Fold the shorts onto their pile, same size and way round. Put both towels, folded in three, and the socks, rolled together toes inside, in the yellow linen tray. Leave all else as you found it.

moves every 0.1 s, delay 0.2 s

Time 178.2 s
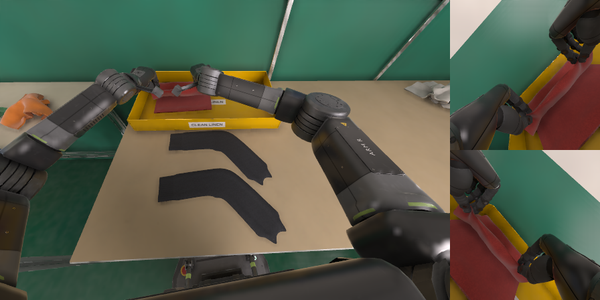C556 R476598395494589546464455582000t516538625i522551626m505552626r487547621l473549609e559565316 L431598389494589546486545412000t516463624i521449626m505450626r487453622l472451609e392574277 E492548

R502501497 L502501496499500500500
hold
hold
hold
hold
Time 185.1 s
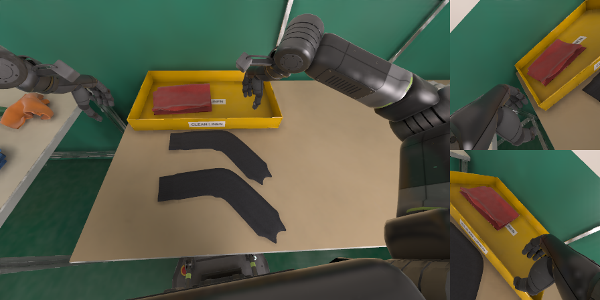C557 R524582354499600500469500595049t515515625i521579626m504579626r487580622l472582609e604552302 L410582339500600500496500400050t515485624i521421625m504421625r488420622l472418610e370558250 E492548

R500488498e495503500 L501487498e503498501
R501479498501501500500e492503498 L500478498e506495502
R501472498e490498497 L500472498501500500500e508491503
R501473498e489495498 L501473498e508490504
R501475500e490493498 L501475500e508489504
R501478501e491492497 L500478501e508488503
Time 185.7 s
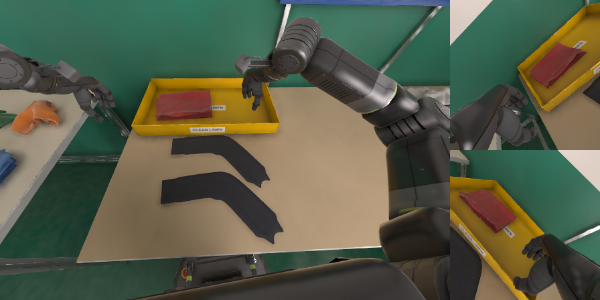C555 R523581358499600501469499595049t515515625i521579626m504579626r487580622l472582609e601559305 L409581342500600501496501400050t515485624i521421625m504421625r488420622l472418610e371562254 E492548

R501481500e492491496 L500481500e507487502
R500482499e491493496 L501481499e508488502
R500486499499500500500e491495495 L501485499499500500500e508490501
R500493500e491503497 L501493500e507498502
R501499500e495506499 Le504503502
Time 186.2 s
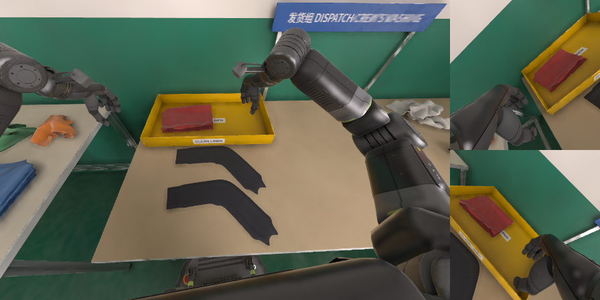C552 R523582363500600500469499595049t515515625i521579626m504579626r487580622l472582609e596566309 L408582348500600501496501400050t515485624i521421625m504421625r488420622l472418610e374568261 E492548

hold
hold
hold
hold
B500499500
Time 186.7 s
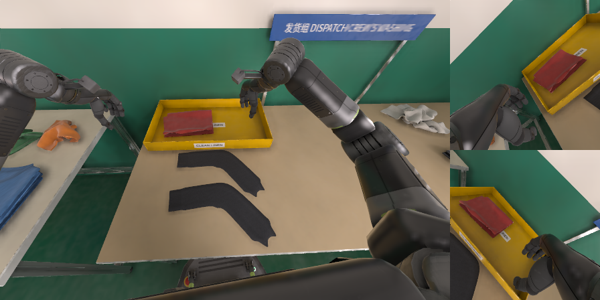C551 R522585366500600499469500595049t515515625i521579626m504579626r487580622l472582609e593572311 L408585350500600500496500400050t515485624i521421625m504421625r488420622l472418610e376573263 E492548

B500496500
B500492499
B500487499
B499481498
B499476498
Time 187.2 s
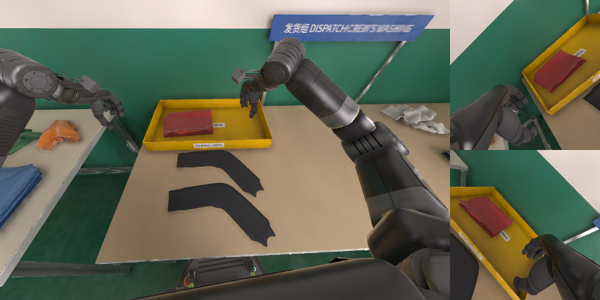C551 R522585366500600500469500595049t515515625i521579626m504579626r487580622l472582609e594572311 L408585350500600500496500400050t515485624i521421625m504421625r488420622l472418610e377573264 E492548

B499472498
B499468498
B499464497
B499459496
B499455496
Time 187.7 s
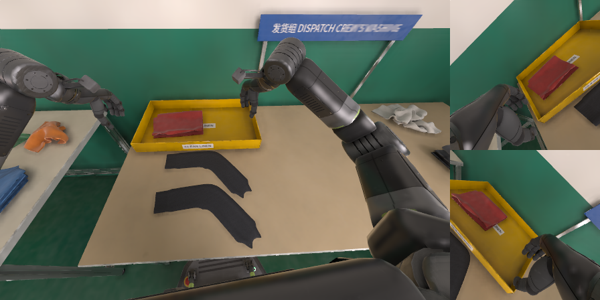C551 R522585366500600500469500595049t515515625i521579626m504579626r487580622l472582609e594572311 L409585350500600500496500400050t515485624i521421625m504421625r488420622l472418610e376573264 E492548

B498451496
B498447496
B498443496
B499440495
B498436495
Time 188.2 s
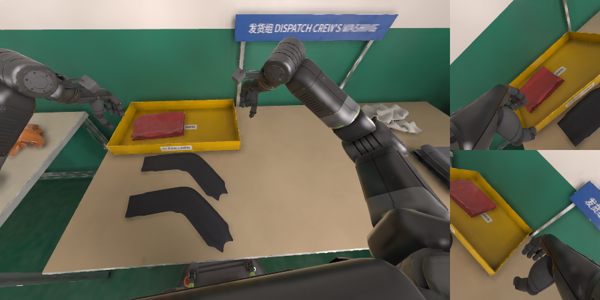C551 R523585366500600500469500595049t515515625i521579626m504579626r487580622l472582609e594572311 L409585350500600500496500400050t515485624i521421625m504421625r488420622l472418610e377573264 E492548

B498434494
B498432494
B498430494
B498427495
B498426494
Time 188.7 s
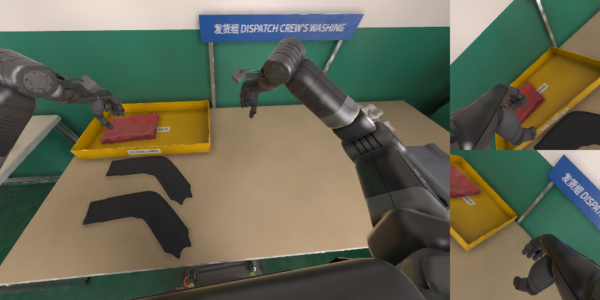C551 R522585366500600500469500595049t515515625i521579626m504579626r487580622l472582609e593572311 L408585350500600500496500400050t515485624i521421625m504421625r488420622l472418610e376573264 E492548

B498424494
B497424494
B497423494
B497422493
B498422493
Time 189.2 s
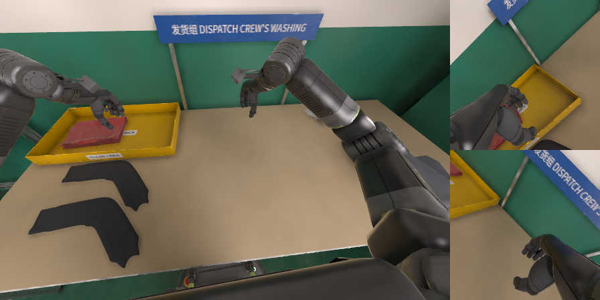C551 R522585366500600499469500595049t515515625i521579626m504579626r487580622l472582609e593572311 L408585350500600500496500400050t515485624i521421625m504421625r488420622l472418610e376573263 E492548

B498422494
B498422494
B497423494
B497424494
B497426494
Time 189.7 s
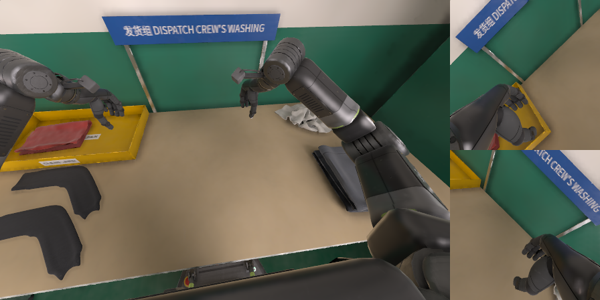C551 R522585366500600499469500595049t515515625i521579626m504579626r487580622l472582609e593572311 L408585350500600500496500400050t515485624i521421625m504421625r488420622l472418610e376573263 E492548

B498428494
B498429494
B498432495
B498434495
B498436495
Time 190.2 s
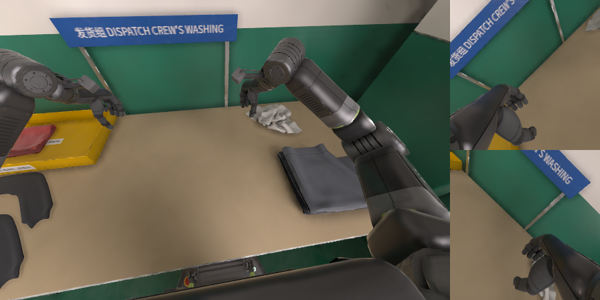C551 R522585366499600500469500595049t515515625i521579626m504579626r487580622l472582609e593572311 L408585350500600500496500400050t515485624i521421625m504421625r488420622l472418610e376573264 E492548

B498439495
B498443495
B499447495
B499450496
B499455496
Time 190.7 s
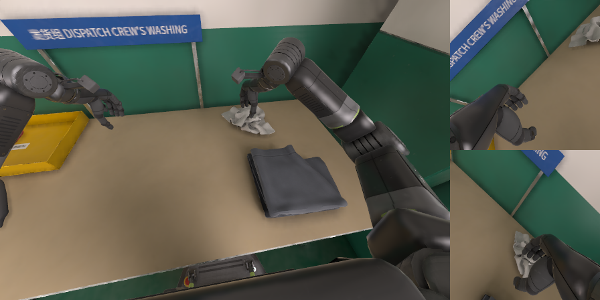C551 R522585366499600500469500595049t515515625i521579626m504579626r487580622l472582609e592572311 L408585350500600500496500400050t515485624i521421625m504421625r488420622l472418610e375573263 E492548

B498458497
B499463497
B499467498
B499471497
B499477498
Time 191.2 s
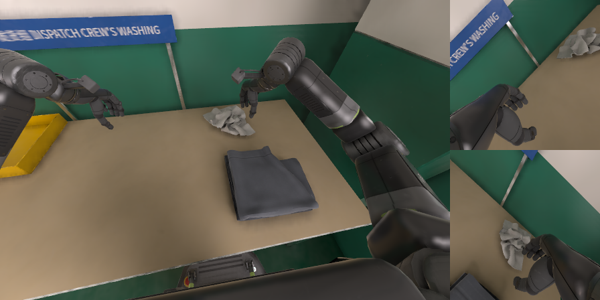C551 R522585366499600499469500595049t515515625i521579626m504579626r487580622l472582609e592572311 L408585350500600500496500400050t515485624i521421625m504421625r488420622l472418610e375573263 E492548

B500481498
B500486499
B500491499
B500496500
hold
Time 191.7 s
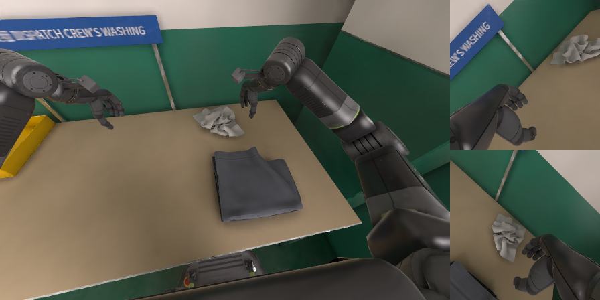C551 R522585366499600500469500595049t515515625i521579626m504579626r487580622l472582609e593572311 L408585350500600500496500400050t515485624i521421625m504421625r488420622l472418610e375573263 E492548

hold
hold
hold
hold
B500499498
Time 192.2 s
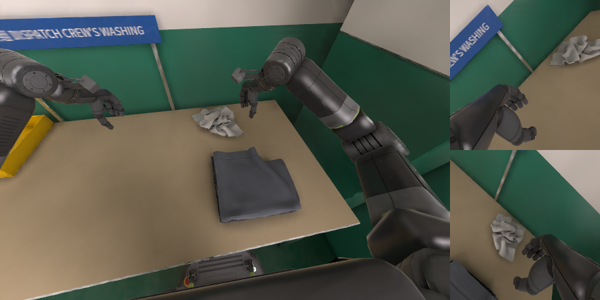C551 R522585366500600500469500595049t515515625i521579626m504579626r487580622l472582609e593572311 L408585350500600500496500400050t515485624i521421625m504421625r488420622l472418610e376573264 E492548

B501497488
B503494472
B504491455
B505488442
B505486433
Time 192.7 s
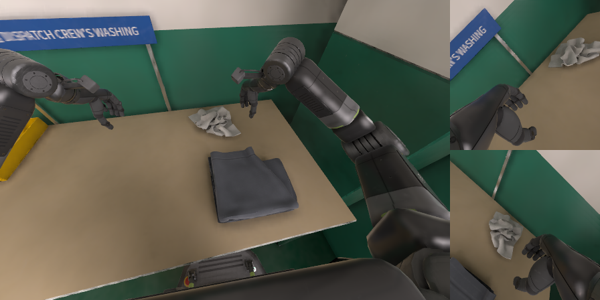C551 R522585366500600500469500595049t515515625i521579626m504579626r487580622l472582609e594572311 L408585350500600500496500400050t515485624i521421625m504421625r488420622l472418610e377573264 E492548

B506485428
B506484427
B505485432
B504487440
B504491453
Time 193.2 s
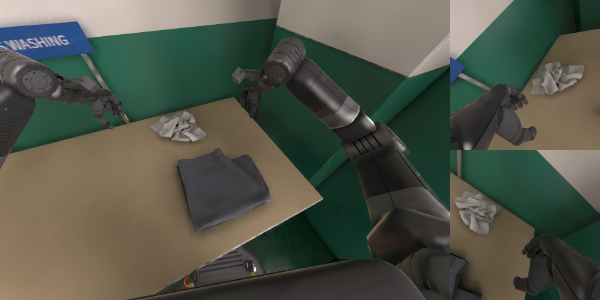C551 R522585366499600499469500595049t515515625i521579626m504579626r487580622l472582609e593572311 L408585350500600500496500400050t515485624i521421625m504421625r488420622l472418610e376573263 E492548

B503494468
B501497485
hold
hold
hold
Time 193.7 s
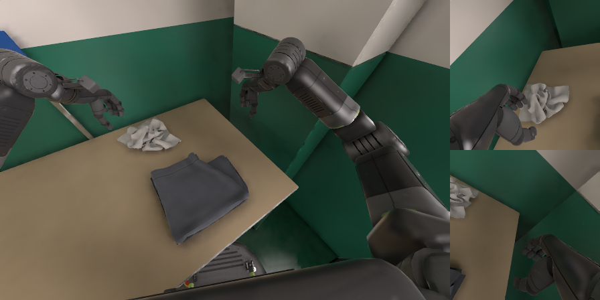C551 R522585366499600499469500595049t515515625i521579626m504579626r487580622l472582609e593572310 L408585350500600500496500400050t515485624i521421625m504421625r488420622l472418610e375572263 E492548

hold
hold
hold
hold
hold
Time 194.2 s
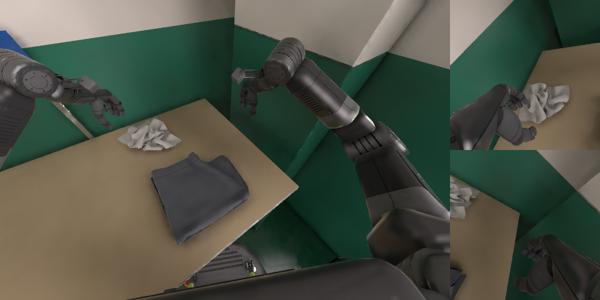C551 R522585366500600499469500595049t515515625i521579626m504579626r487580622l472582609e593572311 L408585350500600500496500400050t515485624i521421625m504421625r488420622l472418610e376573263 E492548

L494501504500497500500t500498500r500503500l500503500
L486504510500493500500t500491499i500504500m500502500
L478508516500488500500t500498500i500502500r500502500l500501500
L474512519500484500500t500493499i500503500m500502500r500501500l501501500
L473515521500483500500t500503500i500501500m500502500
L474517520501483501500
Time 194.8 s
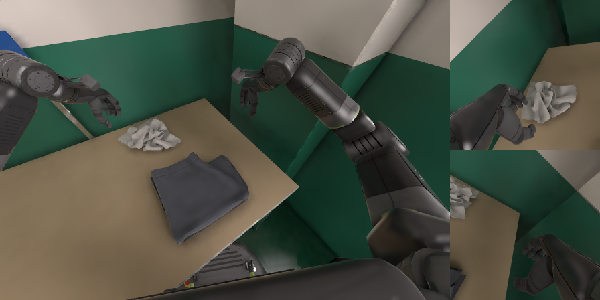C551 R522585366500600500469500595049t515515625i521579626m504579626r487580622l472582609e593572311 L403587354500600500505500400042t515480624i521423625m504422625r488423622l472421610e377573265 E492548

L475519519501483501500
L477522518500482501500
L480523518500482501500
L483524518501483501500
L485525517501484500500
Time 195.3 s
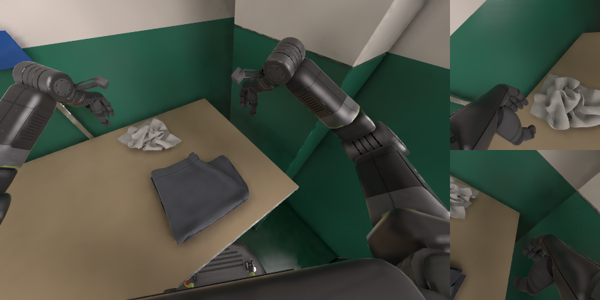C551 R522585366500600500469500595049t515515625i521579626m504579626r487580622l472582609e593572311 L389597364500600499535499406044t515483624i521424625m504424625r488423622l473421610e381575269 E492548

L487527516501484500500
L489529514500487501500
L491531513500490501500
L492531511501492501500
L494529509501493500500
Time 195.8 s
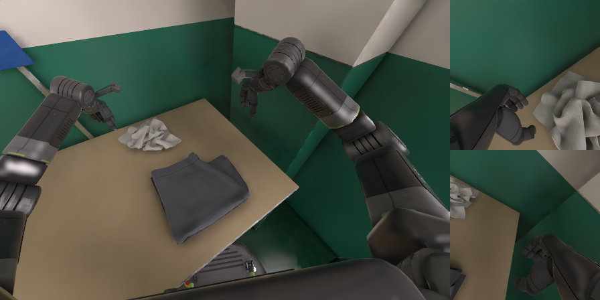C551 R522585366500600500469500595049t515515625i521579626m504579626r487580622l472582609e593572311 L382611373500600500560499420044t515483624i521424625m504424625r488423622l473421610e387579276 E492548

L496522506500495500500
L498515503500497501500
L500508501
hold
hold
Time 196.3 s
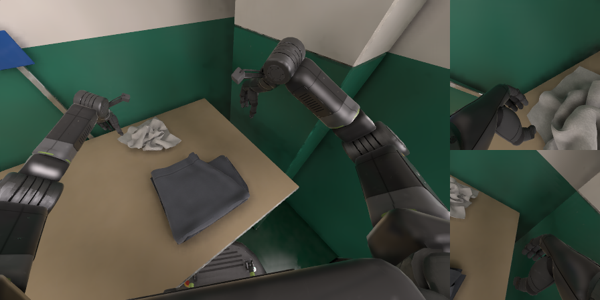C551 R522585366500600500469500595049t515515625i521579626m504579626r487580622l472582609e593572310 L378624378500600499568499426044t515483624i521424625m504424625r488423622l473421610e393582280 E492548

hold
L501505499500499500500
L501512499
L502517499501500499500
L502516499501500499500e501504499
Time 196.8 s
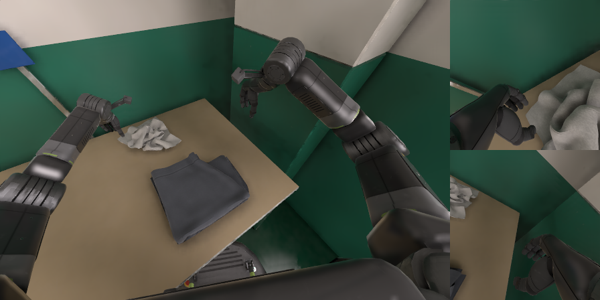C551 R522585366500600500469500595049t515515625i521579626m504579626r487580622l472582609e593572311 L378627378500600500569500427044t515483624i521424625m504424625r488423622l473421610e393583280 E492548

L502510499
hold
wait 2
L501500499
L501502499500500501500
L501504499
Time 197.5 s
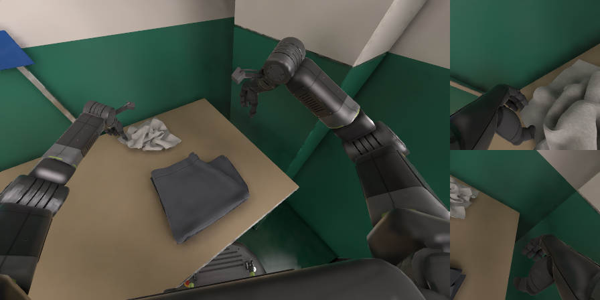C551 R522585366500600500469500595049t515515625i521579626m504579626r487580622l472582609e593572311 L379632378501600500569500427044t515483624i521424625m504424625r488423622l473421610e394585280 E492548

L501504499
L500504499
L500504499
L501504499
L501503499
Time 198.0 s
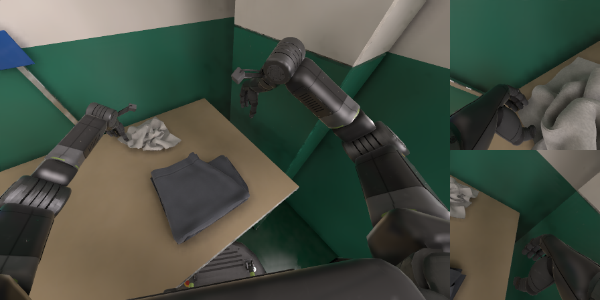C551 R522585366500600500469500595049t515515625i521579626m504579626r487580622l472582609e593572311 L379635378500600500569500427044t515483624i521424625m504424625r488423622l473421610e394586280 E492548

L501503499
L500504499
L500505499
L500499499t500500501
Li500499501m500499501
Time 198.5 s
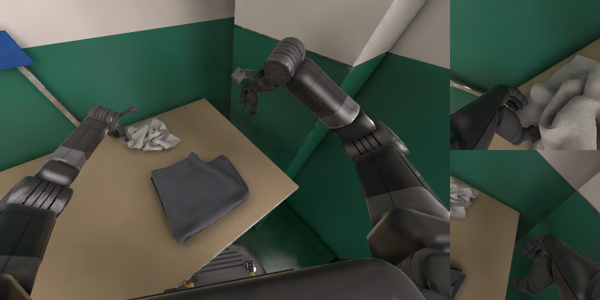C551 R522585366500600500469500595049t515515625i521579626m504579626r487580622l472582609e593572311 L379636378500600501569501427044t515483624i521424625m504424625r488423622l473421610e395587280 E492548

L500499499
hold
Lt501499500i500499500m501499500
hold
hold
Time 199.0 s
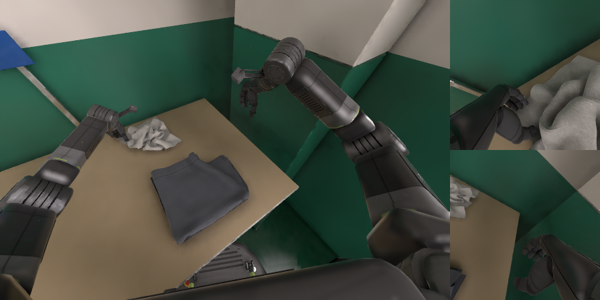C551 R522585366500600499469500595049t515515625i521579626m504579626r487580622l472582609e593572311 L379636378500600500569500427044t515483625i521424626m504424625r488423622l473421610e395586280 E492548

L500501499
hold
L501502499
Li500500499m499499500
L500502499
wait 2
Lt501498500m500501501r500502500
Lt500494500i500504501m500504501r500505500l500503500
Lm500505500
L500503499m500506500r500505500l500503500
Lt500495500i500506500m500506500r500505500l500503500
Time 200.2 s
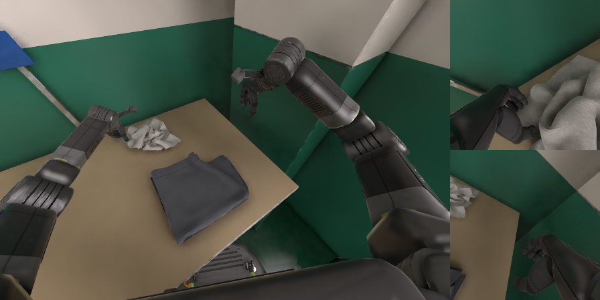C551 R522585366499600500469500595049t515515625i521579626m504579626r487580622l472582609e593572311 L379636378500600500569500427043t515482625i521424625m504424626r488425622l473422610e395587280 E492548

Lt501495500i500506500m500505500r500505500l500503500
L500502498t501495500i500506500m500505500r500505500l500504500
Lt501494500i500506500m500505500r500505500l500504500
L500503498t500494500i500506500m500505500r500505500l500504500
Lt500494500i500506500m500505500r500505500l500505500
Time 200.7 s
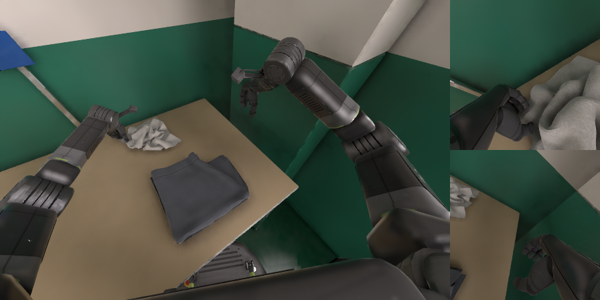C551 R522585366499600500469500595049t515515625i521579626m504579626r487580622l472582609e593572311 L379636378500600501569501427028t515476625i521432626m504433625r488433622l473427610e395587280 E492548

Lt500494500i500507500m500505500r500505500l500505500
Lt500494499i500507499m500505500r500505500l500505500
Lt500493499i500507499m500505500r500505500l500506500
Lt500494500i500506500m500505500r500505500l500506500
Lm500505500r500505500l500506500
